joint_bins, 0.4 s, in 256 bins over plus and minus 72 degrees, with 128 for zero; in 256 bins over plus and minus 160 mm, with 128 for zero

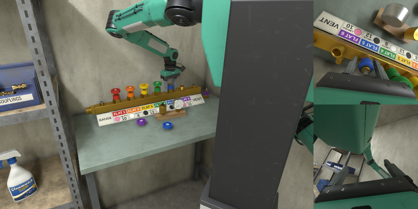R joints -39 1 -19 121 116 -88 50, 158 25 331, -13 79 60, 90 -16 41, 110. L joints 57 69 -89 87 78 -60 87, 512 518 105, 0 0 -100, -91 41 0, 52. Torso joints 882. Base. Camera -581 -16 609, 77 45 -45, 49 -87 -2

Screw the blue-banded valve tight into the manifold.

128 128 128 128 128 128 128 255 128 128 128 128 127 128 128 64 128 128 128 128
